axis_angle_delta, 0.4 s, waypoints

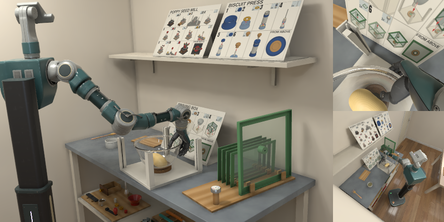R 246 -611 94, -20 55 -81, 62 -57 -54, 51, tips 15 14 124, 21 80 125, 4 79 125, -13 80 122, -28 82 109. Base. Camera -1455 -797 710, 97 12 -23, 11 -99 -5

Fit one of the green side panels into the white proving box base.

position: 1.6 -1.8 5.5; gripper: 5.1; thumb: 0.0 0.0 0.0; index: 0.0 0.0 0.0; middle: 0.0 0.0 0.0; ring: 0.0 0.0 0.0; little: 0.0 0.0 0.0
base: 0.0 0.0 0.0
